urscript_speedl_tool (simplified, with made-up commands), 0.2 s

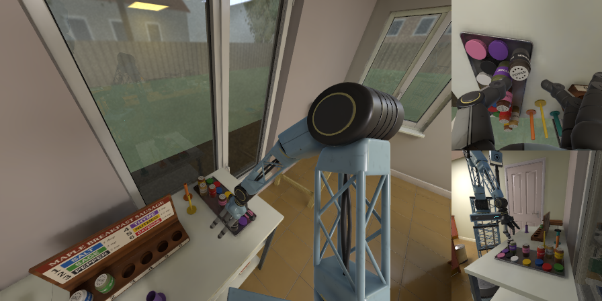R 36 791 484, -20 97 14, -70 -4 -71, 59, tips 0 -43 175, 30 124 158, 0 40 178, -30 123 158. Base. Camera 929, 0 57 82, 100 0 0

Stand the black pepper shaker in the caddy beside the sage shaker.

speedl(in_tool([0.025, -0.060, 0.041, 0.01, 0.01, 0.02]), a=5)
rq_move(155)
set_thumb([0.000, 0.000, 0.000])
set_index([0.000, 0.000, 0.000])
set_middle([0.000, 0.000, 0.000])
set_ring([0.000, 0.000, 0.000])
set_base([0.000, 0.000, 0.00])
